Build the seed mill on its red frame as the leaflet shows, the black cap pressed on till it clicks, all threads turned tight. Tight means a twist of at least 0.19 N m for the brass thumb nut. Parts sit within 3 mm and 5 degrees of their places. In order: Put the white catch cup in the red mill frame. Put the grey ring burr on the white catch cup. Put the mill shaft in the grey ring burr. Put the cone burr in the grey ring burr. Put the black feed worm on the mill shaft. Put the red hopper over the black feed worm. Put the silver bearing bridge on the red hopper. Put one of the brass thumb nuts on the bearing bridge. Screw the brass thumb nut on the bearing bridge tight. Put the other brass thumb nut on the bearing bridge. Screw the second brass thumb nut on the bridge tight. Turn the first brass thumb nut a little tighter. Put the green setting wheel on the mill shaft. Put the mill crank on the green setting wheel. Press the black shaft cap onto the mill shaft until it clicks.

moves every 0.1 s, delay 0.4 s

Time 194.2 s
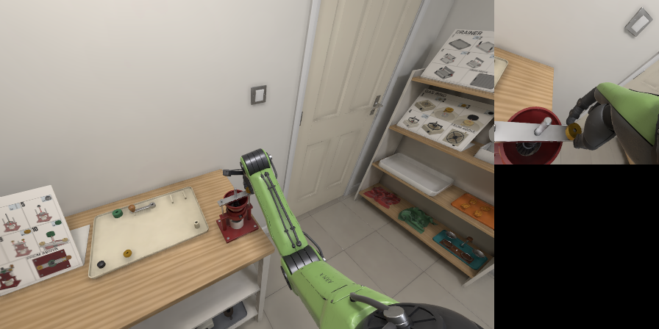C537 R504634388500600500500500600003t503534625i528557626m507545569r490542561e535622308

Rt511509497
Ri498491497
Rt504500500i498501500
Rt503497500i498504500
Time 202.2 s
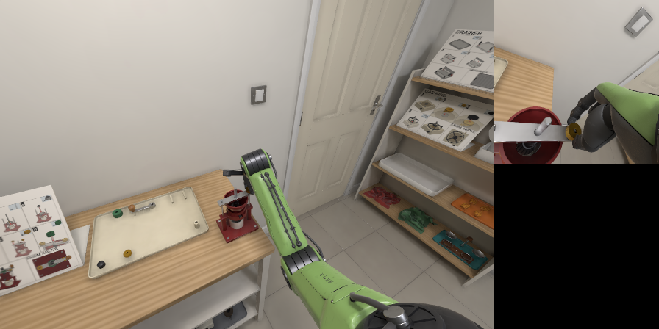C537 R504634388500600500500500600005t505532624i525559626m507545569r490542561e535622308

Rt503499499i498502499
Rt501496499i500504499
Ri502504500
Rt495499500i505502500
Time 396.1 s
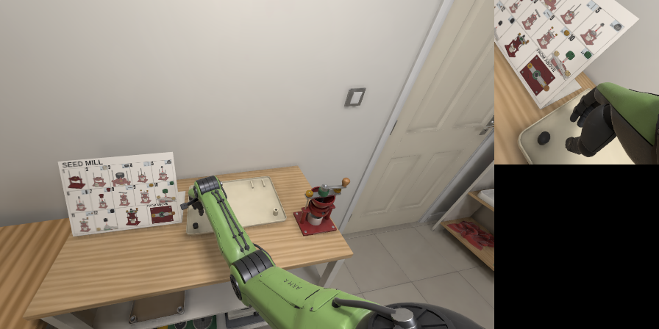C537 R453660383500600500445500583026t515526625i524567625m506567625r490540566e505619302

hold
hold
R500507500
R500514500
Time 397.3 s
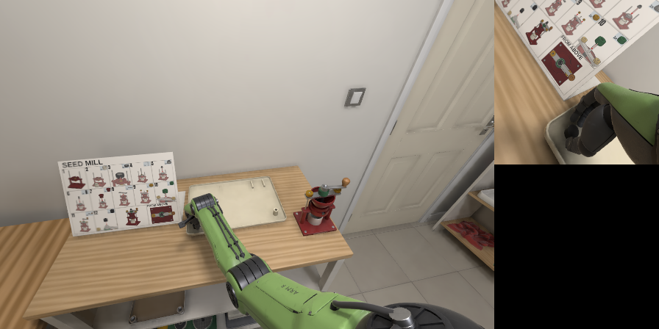C537 R448675379500600500441500580026t515526625i524567625m506567625r490540566e503621300

Rt500505500i500496500m500495500
Rt500506500
Rt500506500i500495500m500494500
Rt500505500i500495500m500494500
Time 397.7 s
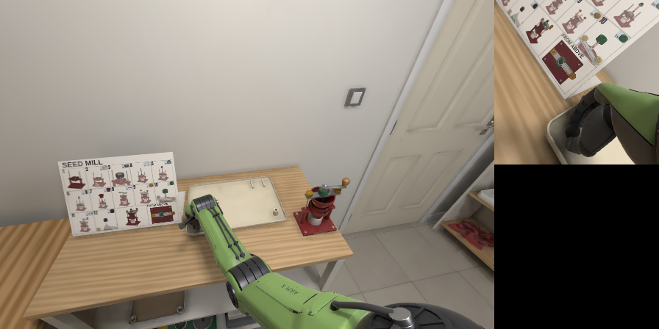C537 R448676379500600500441500580026t515526625i524567625m506567625r490540566e504621300

Rt500500499i500495500m500499500
Rt501506498i500498499m500497498
Rt501515495i499496498m500494496r500500498
Rt502523493i498493497m499490496r500500497
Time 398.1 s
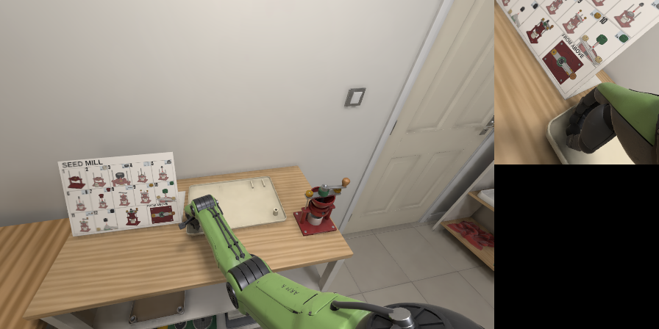C537 R448676379500600500441500580018t515531625i524563625m506563626r490540566e504621299

R500498500t502517495i499493498m499492497
R500490500r500500497
R501480501t501515495r500500497
R506471505500501499500
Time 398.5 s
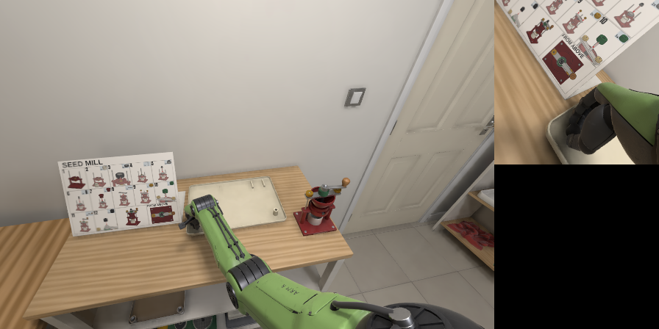C537 R448676379500600500441500580015t515532624i524562625m506561625r490540565e504621299

R514467511500503499500r500500497
R524465517499507499500
R532465520499510499500
R537465521499512499500t500515495r500501498
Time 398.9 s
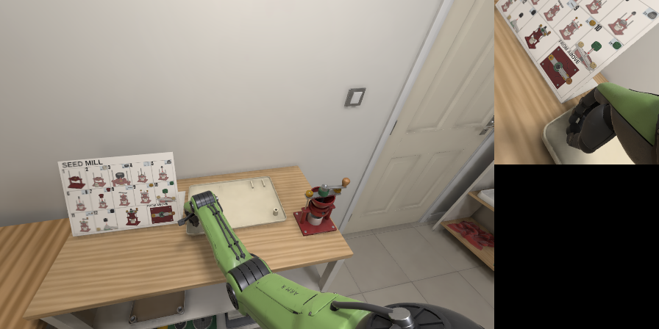C537 R449670379500600500441500580014t516533624i524562625m506561625r490540561e504621299

R539466521499513499500
R539465519500513499500t500516495i498492497m500491496r500501498
R539464517500513499500t501515495m500492496r500501498
R540464514500513499500t501516495m500491496
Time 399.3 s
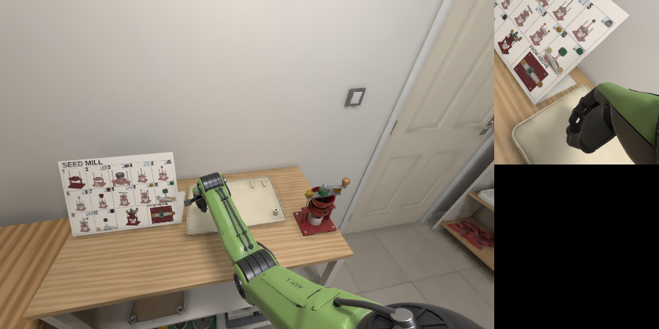C537 R460655386501600499450501587014t516533624i524562625m506561625r490540559e507620303

R540463512500513500500t501515495m500492497r500501499
R540463509500514500500t501516495
R539462508501514500500t501515495
R536465505501513500500t501516495
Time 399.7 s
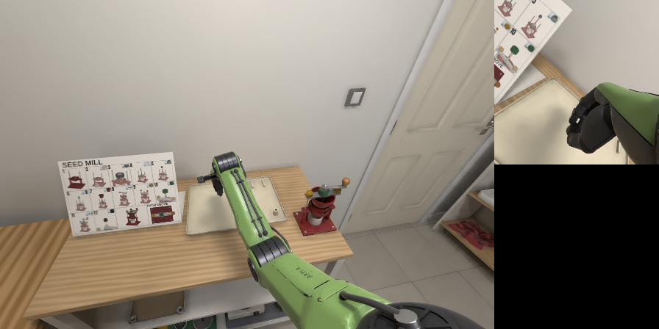C537 R477640394502600498468502595014t515533624i524562625m506561625r490542556e515617310

R532469502501512500500t501518494i498491497m500490496
R528472500501510500500t501520493i498490497
R523477500500508500500t501515495i499493498m500492497
R513488500500505500500
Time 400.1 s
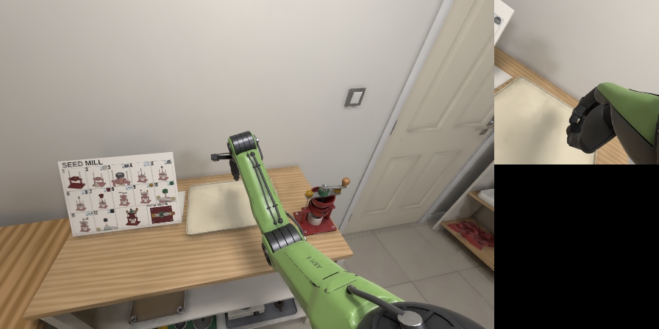C537 R493624398501600499488501599014t515533624i524562625m506561625r490543556e523613316

R504496500
hold
hold
B500500496
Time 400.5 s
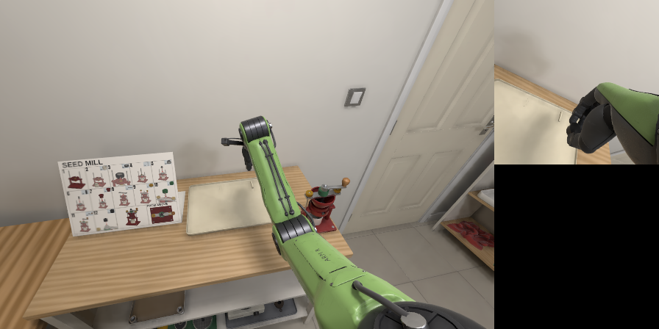C537 R504613398500600500502500600014t515533624i524562625m506561625r490543556e529609321

B500500484
B500500467
R502500500 B500500452
R503500499 B500500440
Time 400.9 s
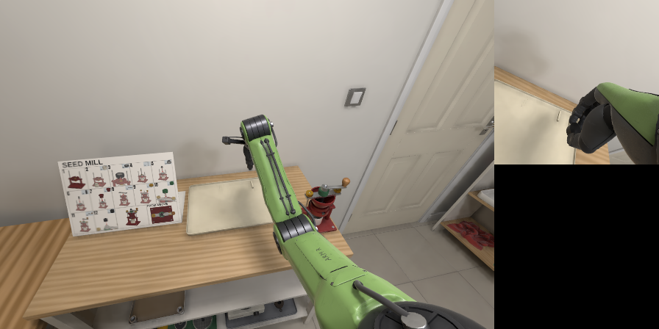C537 R504613398500600500503500600014t515533624i524562625m506561626r490543556e530608321

R502500499 B500500434
B500500432
B500500435
B500500442
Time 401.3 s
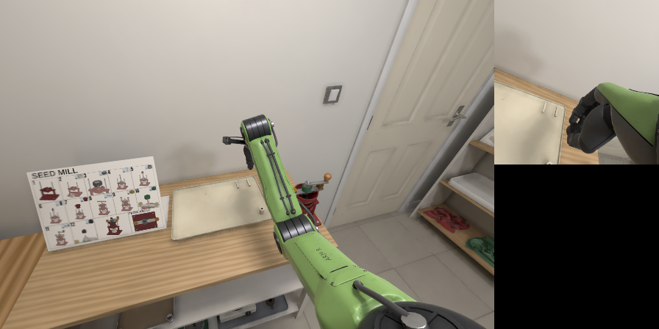C537 R505613398500600500503500600014t515533624i524562625m506561626r490543556e528608321

B500500454
B500500470
R499500500 B500500486
R497500500
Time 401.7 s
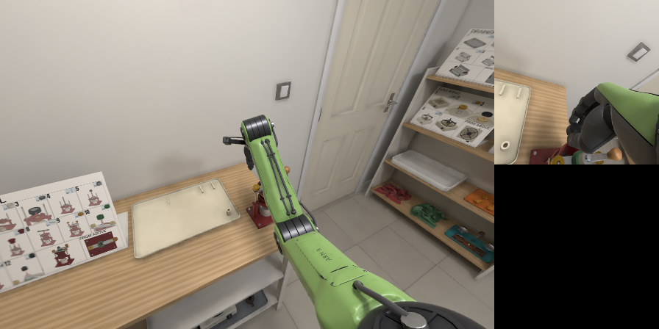C537 R505613398500600500503500600014t515533624i524562625m506561626r490543556e528609321

hold
hold
hold
hold
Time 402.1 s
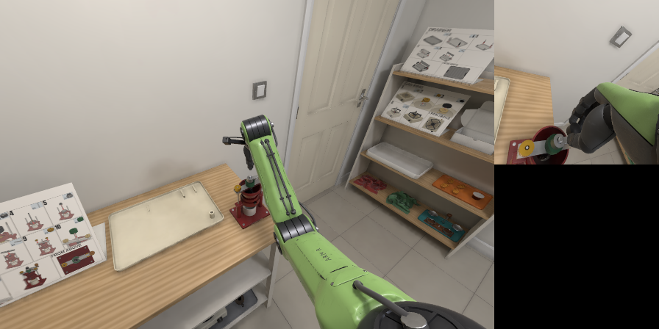C537 R504613398500600500503500600014t515533624i524562625m506561626r490543556e530609321

hold
hold
R501508499500502501500
R503516498500504502500
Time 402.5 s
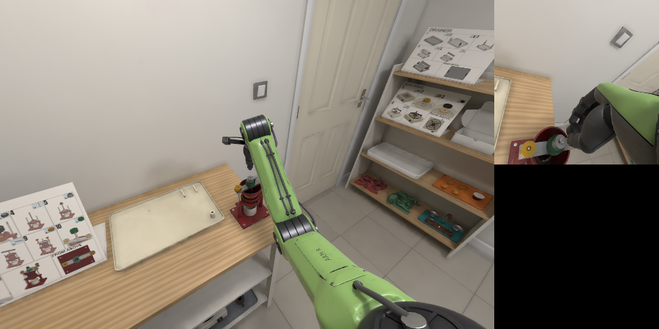C537 R504613398500600500503500600014t515533624i524562625m506561626r490543556e530609321

R503518499
R502516500501501501500
R500510500
R499503499500500500500
hold
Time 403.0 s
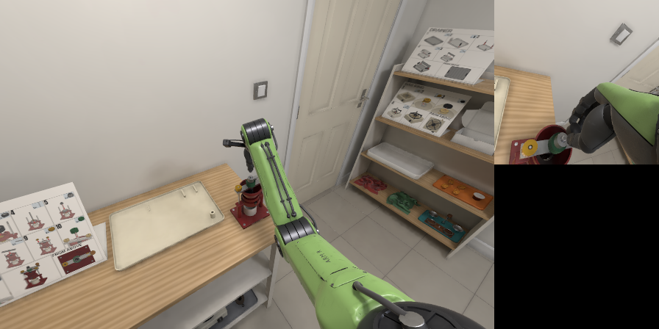C537 R505616398499600500506500600014t515533624i524562625m506561626r490543556e531611319

R500500500
hold
R500501499
hold
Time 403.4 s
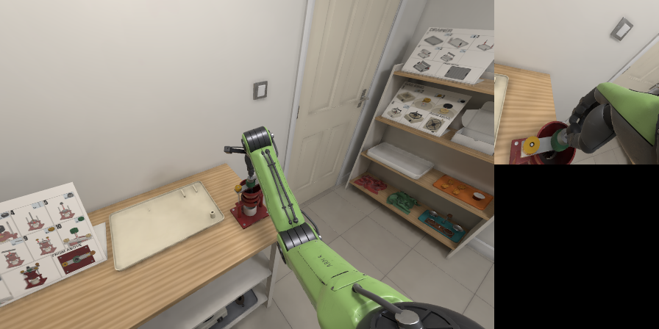C537 R505621398498600501507499600014t515533624i524562625m506561626r490543556e532613317

R500502499t500514495i498492497
R500503500
R500504500
R500504500
R499504500
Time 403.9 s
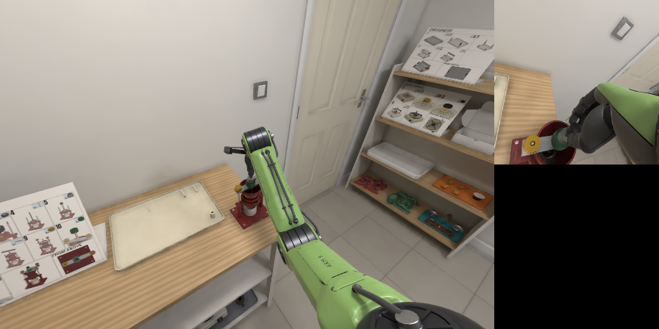C537 R505621397498600501506499600014t515533624i524562625m506561626r490543556e532613317

R499504500
R500504500
R500504500
R500504500
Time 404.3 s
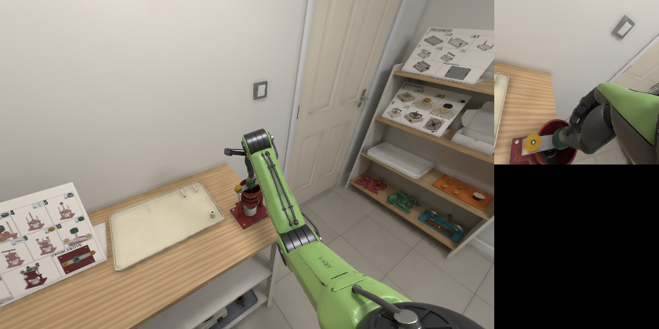C537 R505623397498600501506499600014t514532624i523561625m506561625r490543556e533614317

R500504499
hold
hold
hold
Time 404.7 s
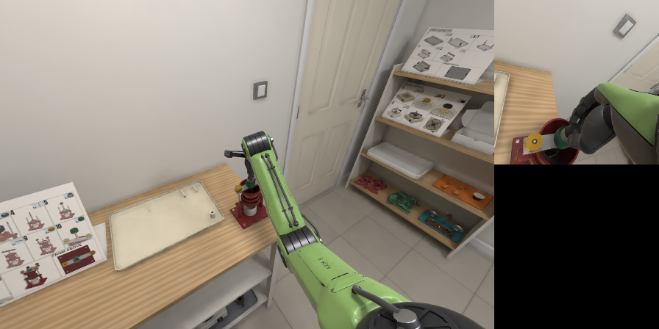C537 R505625398498600501506499600014t514532624i523561625m506561625r490543556e533614316

hold
hold
R500501500
R500503500
R500506500
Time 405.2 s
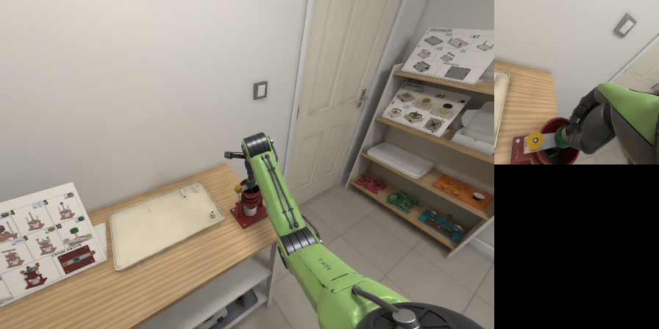C537 R505625397498600501506499600014t514532624i523562625m506561625r490543556e533615316

R500507500t502517495i499492498m500491496
R500508500t502519494i499491498m500490496
R500509500t503522493i499490497m500489495
R500509500
hold
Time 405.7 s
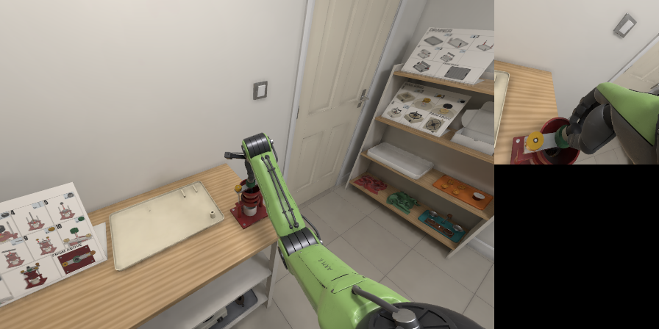C537 R505626398498600501506499600014t514533624i523561624m506561625r490543556e533615316

hold
R500502501
hold
R500501500
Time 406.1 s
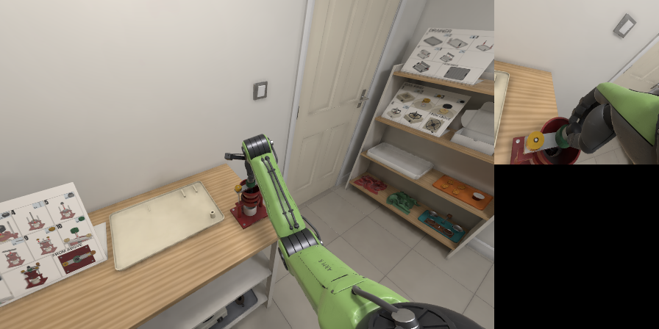C537 R505626398498600502506498600013t514533624i524561625m506561625r490543556e533615316

R500499499
hold
Rt502518493i498492497m500491496
Rt501515495i498493498m500493497
hold
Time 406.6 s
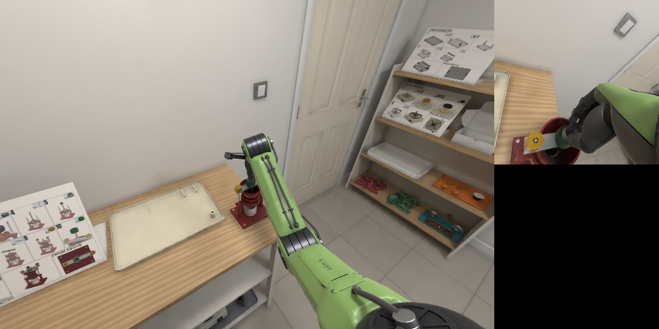C537 R505626398498600501506499600013t515533624i524561625m506561625r490543556e533615316

hold
hold
Rt501510497i499495498m500495498
Rt500502500i500499500m500499500
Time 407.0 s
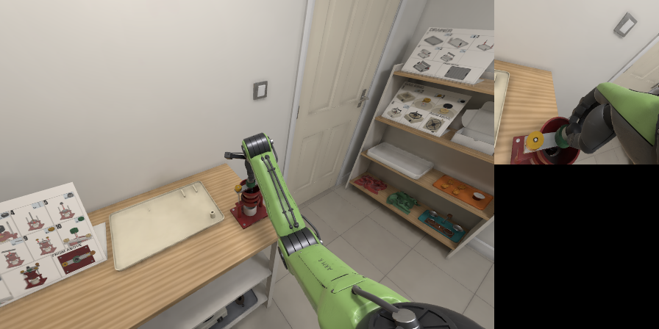C537 R505626397498600501506499600014t514533624i523561625m506561625r490543556e533615316

Rt500499500i500501500m500501500
Rt500498500i500503500m500502500
R500500500t500497500i500504500m500504500
Rt500494500i500505500m500505500r500500501
Ri500504500m500505500r500499505
Rr500498507
Rt501499500r500497507
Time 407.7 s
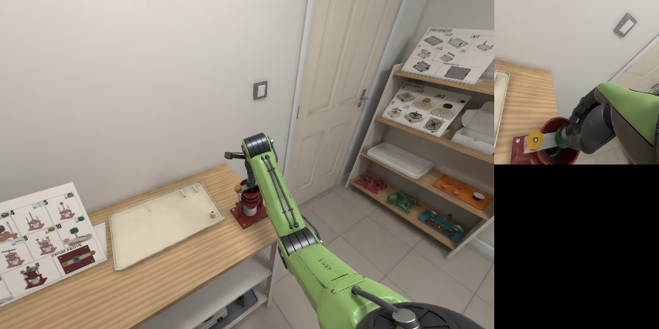C537 R505626397498600501506499600018t514531625i524563625m506563625r490543556e533615316

Rr500499505
R500497500r500500503
R500490500r500500502
R500482500
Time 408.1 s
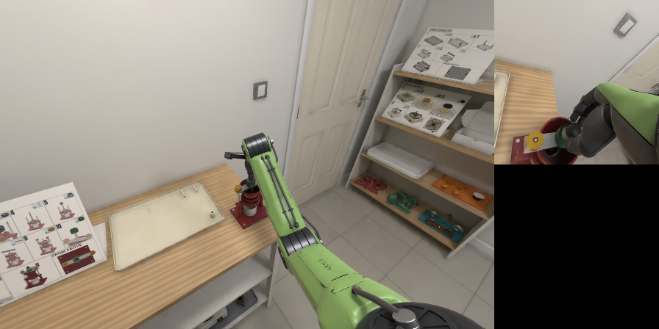C537 R505626397498600501506499600028t514525625i523568625m506568625r490541560e533615316

R500475500r500500501
R500472500500501501500
R500470500500505503500
R501472499500508506500
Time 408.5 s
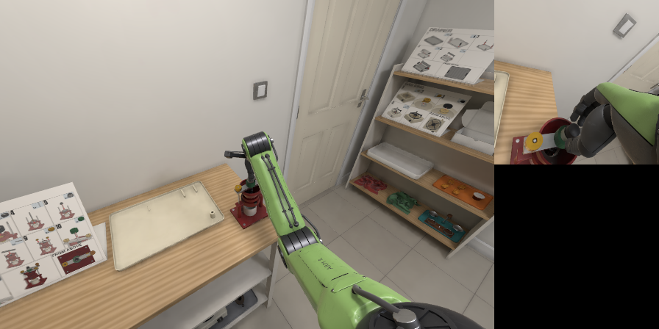C537 R505624397498600501506499600029t515525625i523568625m506569625r490540565e533614316

R501480499501510507500
R501488499501510507500
R501493500501510507500
R501494500501508506500
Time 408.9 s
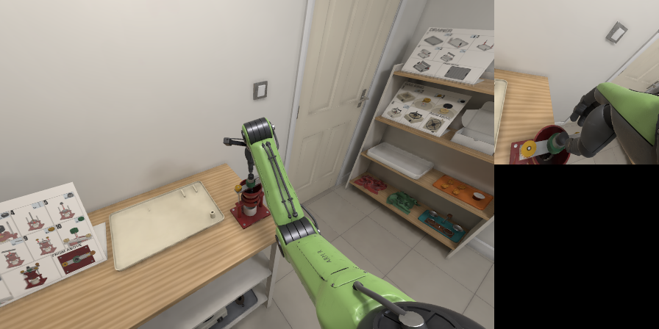C537 R505612397496600501510499600029t515525625i523568625m506569625r490540566e531609320

R501496500501507505500
R501497500501505504500
hold
R500499499
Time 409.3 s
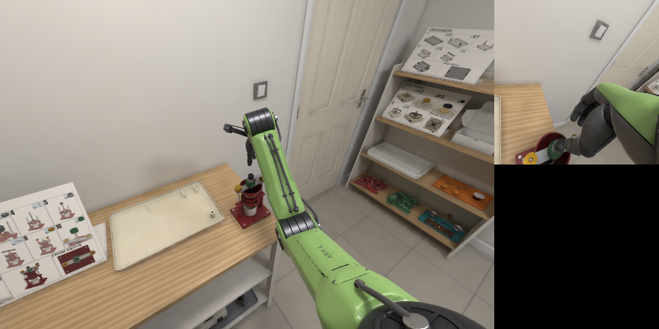C537 R505606397486599504524500597029t515525625i523568625m506569625r490540566e532607322

R500500500500500500500
R500500500
hold
hold
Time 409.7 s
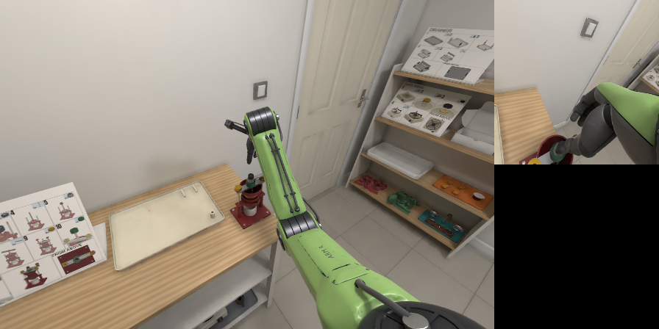C537 R505605397481598506531500595029t515525625i523568625m506569625r490540566e532607322

hold
hold
hold
hold
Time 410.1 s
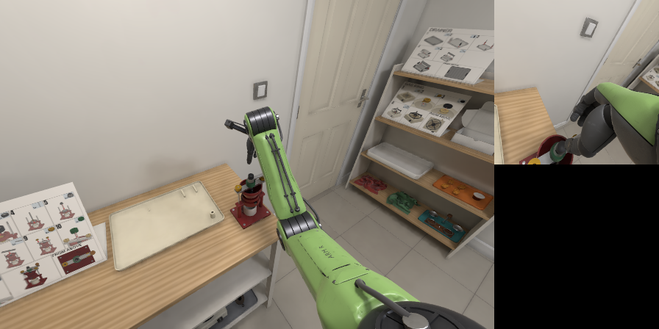C537 R505605397481598506532500595029t515525625i523568625m506569625r490540566e532607322

hold
hold
hold
hold
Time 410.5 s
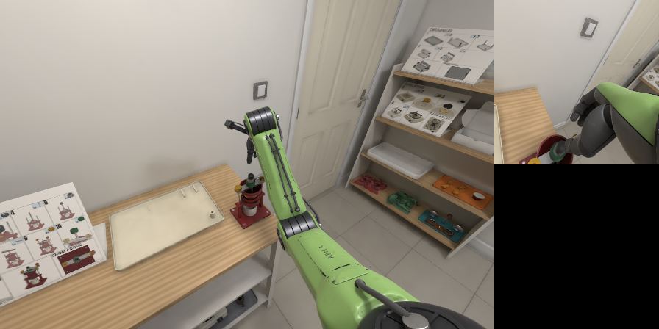C537 R505605397481598506531500595029t515525625i523568625m506569625r490540566e532607322

done
